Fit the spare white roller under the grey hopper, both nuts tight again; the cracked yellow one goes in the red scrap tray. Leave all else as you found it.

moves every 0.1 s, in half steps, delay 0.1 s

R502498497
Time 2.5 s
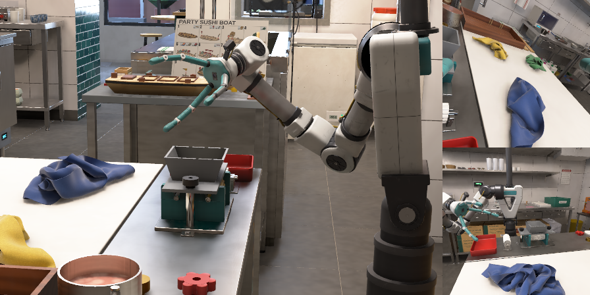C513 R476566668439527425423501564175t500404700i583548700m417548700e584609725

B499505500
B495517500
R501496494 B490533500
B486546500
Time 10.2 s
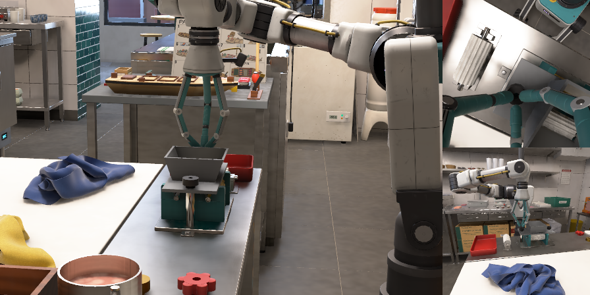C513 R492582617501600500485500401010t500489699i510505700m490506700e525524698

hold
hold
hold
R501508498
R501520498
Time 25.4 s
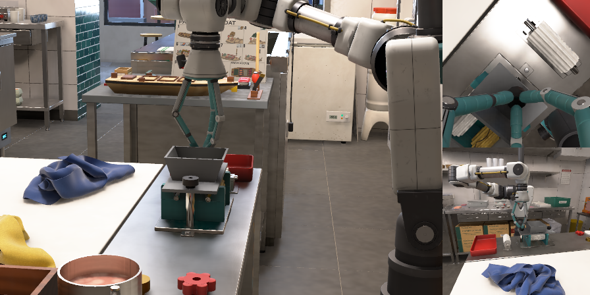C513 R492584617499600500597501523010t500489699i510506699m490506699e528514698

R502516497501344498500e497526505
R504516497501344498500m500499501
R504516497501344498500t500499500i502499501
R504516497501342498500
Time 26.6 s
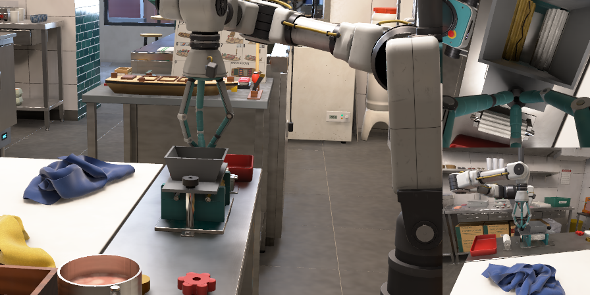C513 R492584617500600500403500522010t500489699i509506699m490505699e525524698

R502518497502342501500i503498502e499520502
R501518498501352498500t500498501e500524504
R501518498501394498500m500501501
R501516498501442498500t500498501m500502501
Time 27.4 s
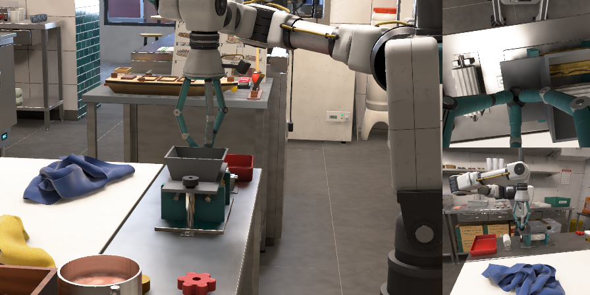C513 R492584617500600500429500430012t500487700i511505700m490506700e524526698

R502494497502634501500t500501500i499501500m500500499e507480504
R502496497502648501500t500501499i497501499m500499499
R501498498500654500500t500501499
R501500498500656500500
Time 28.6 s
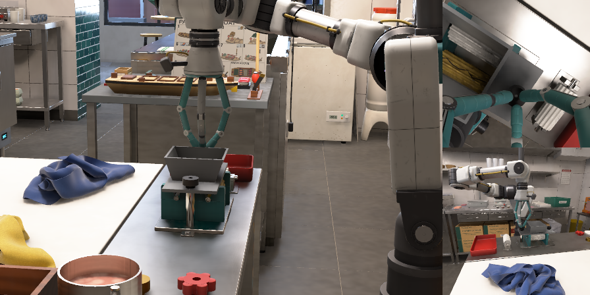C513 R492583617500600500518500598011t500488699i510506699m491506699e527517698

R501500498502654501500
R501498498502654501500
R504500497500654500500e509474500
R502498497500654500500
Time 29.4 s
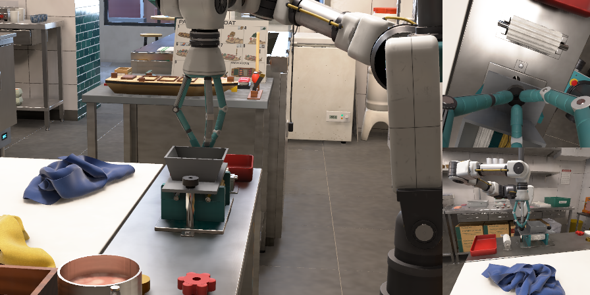C513 R492583617500600500592500461011t500488699i510506699m491506699e529509697

R502498497500654500500
R502498497500654500500
R501498498500656500500e510472494
R501498498500648500500
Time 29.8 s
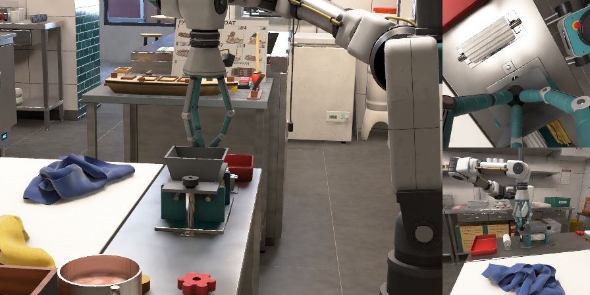C513 R492583617500600500527500404011t500488699i510506699m491506699e530504697

R502498497500606500500
hold
R501498498
R501498498500504500500
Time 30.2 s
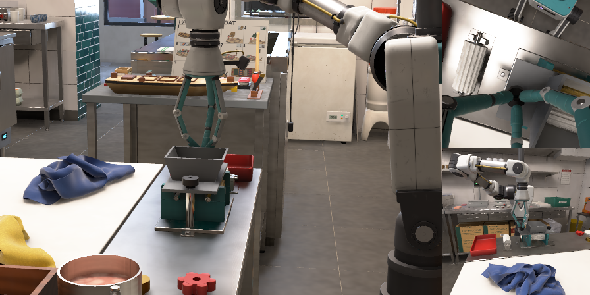C513 R492583617500600500471500404011t500488699i510506699m491506699e532500695

hold
hold
R501508498
R501516498
R502520497
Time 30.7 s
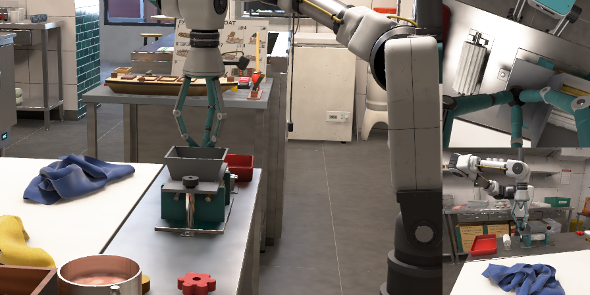C513 R492583617500600500470500405011t500488699i510506699m491506699e532500696

R502514497500492500500
R501516498500450500500e497516505
R501514498501402498500
R501514498501366498500t500501501i500501501
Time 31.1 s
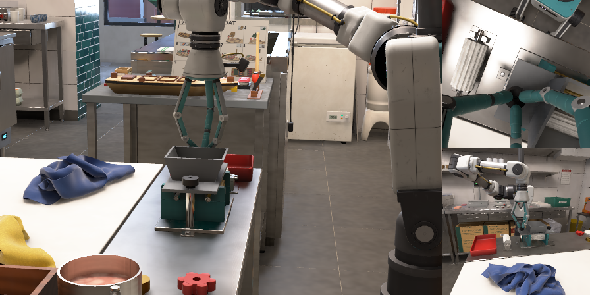C513 R492584617500600500483500401010t500488699i510505699m490505699e531501696

R501514498501350498500
R501514498500346500500e493538512
R501516498500344500500m500500501
R502516497500344500500t500501501m500500501
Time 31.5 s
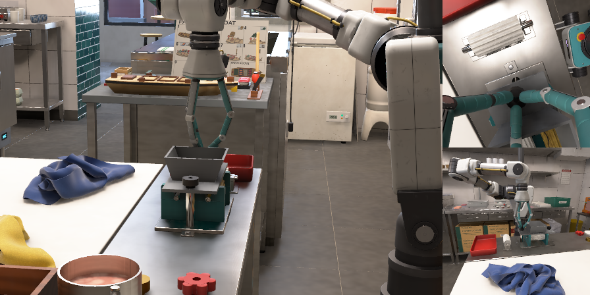C513 R492584617500600500562500422010t500489699i510506699m490506699e530505697

R502516497500344500500i500500501
R502516497501344498500e494538510
R502516497501342498500e493536508
R502516497501342498500e494532506
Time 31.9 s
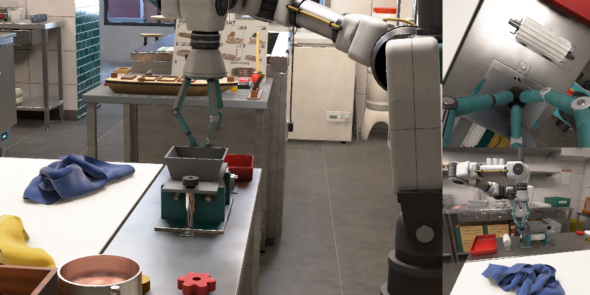C513 R492584617499600500600501499010t500489700i510506699m490506699e529510698

R502516497501342498500
R504516497501344498500
R504516497501344498500m500499501
R504516497501344498500e496532507
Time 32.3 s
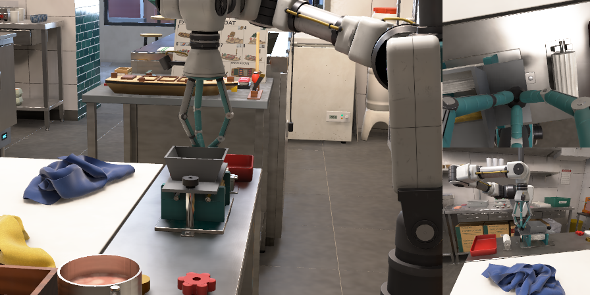C513 R492584617499600500563501578010t500489700i510506699m490506699e528514698

R504516497501344498500t500499500e498528508
R504518497501344498500i501499501
R503518499501344498500
R503516499500344500500i501499501m500499501
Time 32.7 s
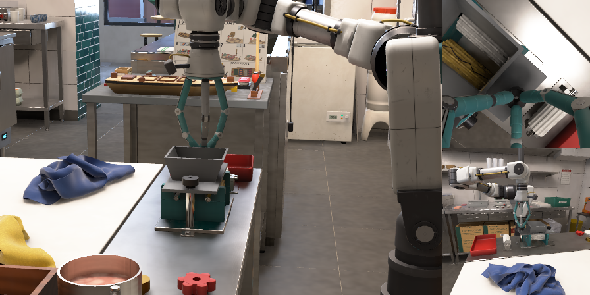C513 R492584617500600500479500598010t500489699i510506699m490506699e527517698

R501516498500344500500e499530506
R502518497500344500500i501499501e498526503
R502518497503344499500
R502518497503342499500
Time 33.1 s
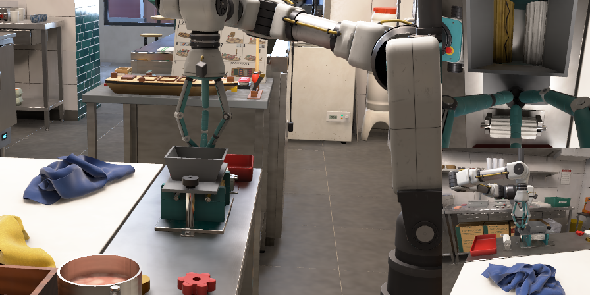C513 R492584617499600500411500545010t500488699i509506699m490505699e526521698

R501518498501342498500
R503518499501344498500e501528507
R503518499501352498500i502499501e500524504
R503518499501394498500m501501501
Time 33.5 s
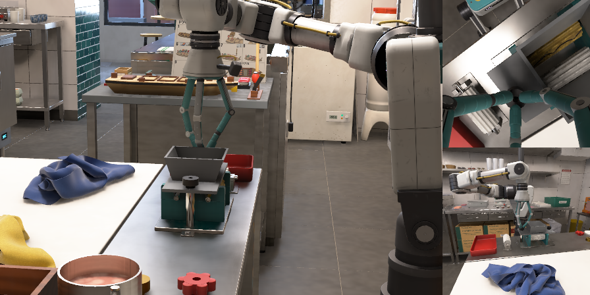C513 R492584617499600500409499458010t500488699i509506699m490505699e525524698

R501516498501442498500
R501504498
R501492498500502500500i502499501
R501490498500546500500
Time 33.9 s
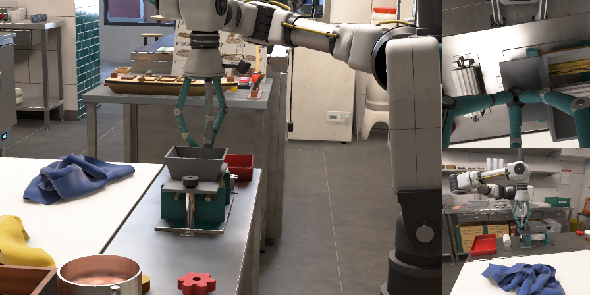C513 R492584617500600500429500430010t500488700i509505699m490505700e525525698

R504490497500596500500i502499501m500502501
R504494497500634500500i500501500m500501500e507484504
R504498497500648500500i499501499m500500499
R501498498500652500500
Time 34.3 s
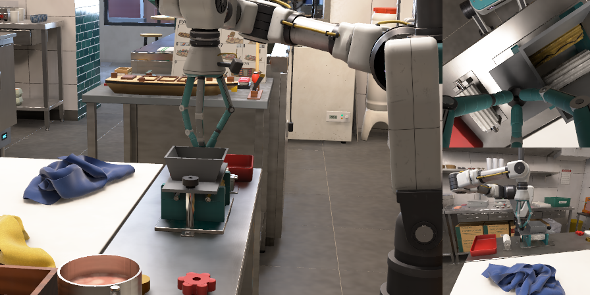C513 R492583617500600500403500475011t500488700i511505700m490506700e525523698

R501498498500654500500e509480505
R501498498500654500500
R502498497500654500500
R502498497500654500500e509482505
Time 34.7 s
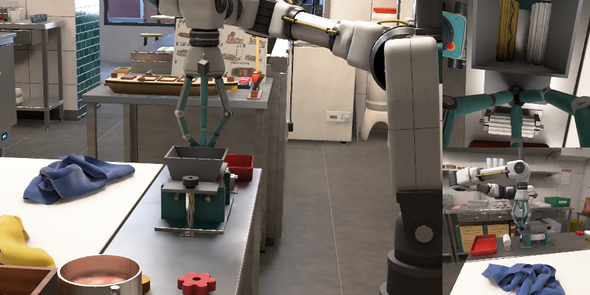C513 R492582617500600500420500560010t500488700i510505699m490506699e526520698

R502498497500654500500
R501498498500654500500
R501498498500654500500e510478503
R501500498500654500500
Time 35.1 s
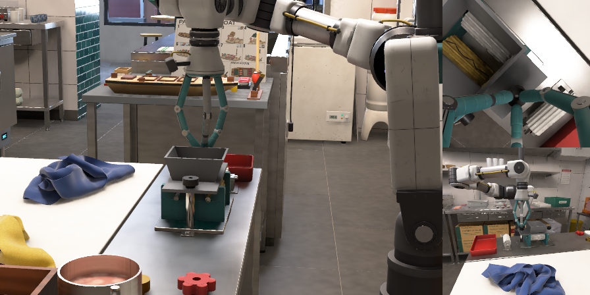C513 R492582617500600500496500600010t500488700i510506699m490506699e527516698

R501498498500654500500
R502498497500654500500e509474500
R502498497502654501500
R502500497502654501500
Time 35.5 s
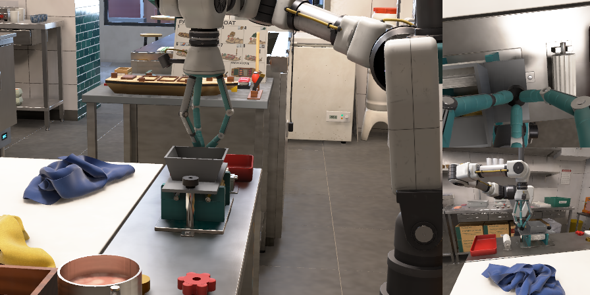C513 R492582617500600500575500566010t500488700i510506699m490506699e528512698

R502500497500654500500
R501498498500654500500e510476499
R503498499500654500500
R501496498500654500500
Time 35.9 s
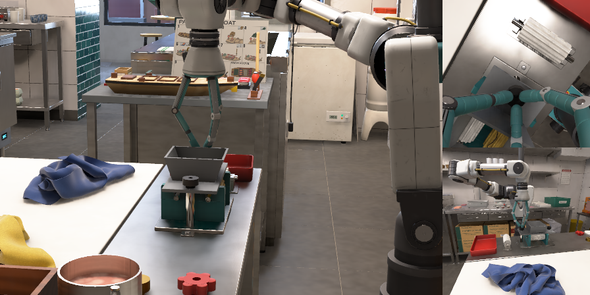C513 R492583617500600500599500483010t500488700i510506699m490506699e529508697

R502498497500654500500e512468495
R501498498500654500500
R502498497500646500500
R502498497500606500500
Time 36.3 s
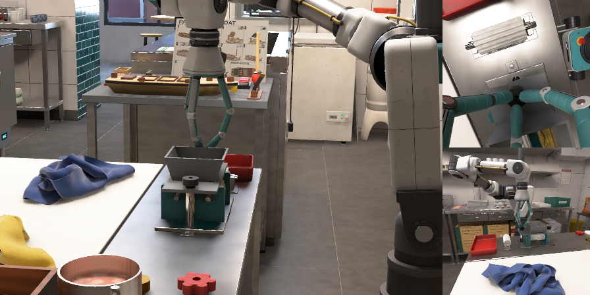C513 R492582617500600500549500413010t500488700i510506699m490506699e531502696

hold
R501498498500520500500
hold
hold
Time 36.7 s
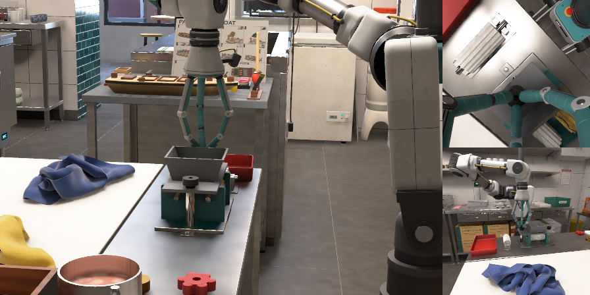C513 R492582617500600500515500401010t500488700i510506699m490506699e532499695

hold
R502508497
R502518497
R502520497
R501516498500492500500
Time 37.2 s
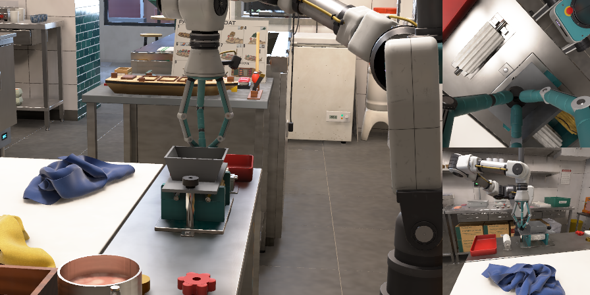C513 R492584617500600500515500401010t500488699i510505699m491506699e532500696

R501516498500452500500
R501516498500404500500e493528508
R499516497501368498500i500500501e491532509
R499516497501352498500
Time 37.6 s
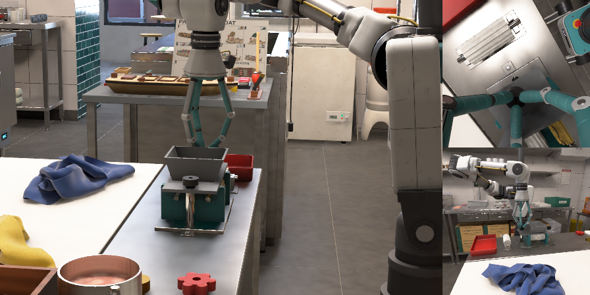C513 R493584617499600500545500411010t500488699i510506699m490506699e531501696

R499516497501348498500
R499516497500348500500m500500501
R501516498500348500500
R502516497500348500500e496536511
